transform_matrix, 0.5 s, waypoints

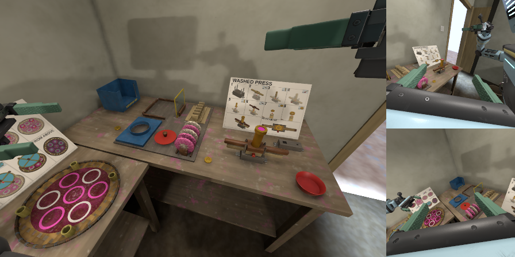R 445 -83 1334, 57 80 -20, 79 -59 -12, 110. L 347 343 1196, 45 -89 -7, -89 -45 -8, 110. Base. Camera 176 16 1369, 77 14 -63, 18 -98 0
right matrix: 0.218 0.794 0.567 0.445 0.091 -0.595 0.799 -0.083 0.972 -0.122 -0.202 1.334; gripper: 0.110
left matrix: -0.038 -0.891 0.452 0.347 -0.095 -0.447 -0.889 0.343 0.995 -0.077 -0.067 1.196; gripper: 0.110
base: 0.000 0.000 0.000

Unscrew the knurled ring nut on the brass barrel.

right matrix: 0.217 0.795 0.567 0.445 0.090 -0.595 0.799 -0.084 0.972 -0.122 -0.201 1.334
left matrix: -0.039 -0.891 0.452 0.347 -0.096 -0.447 -0.889 0.342 0.995 -0.078 -0.068 1.197
base: 0.031 -0.042 -0.021
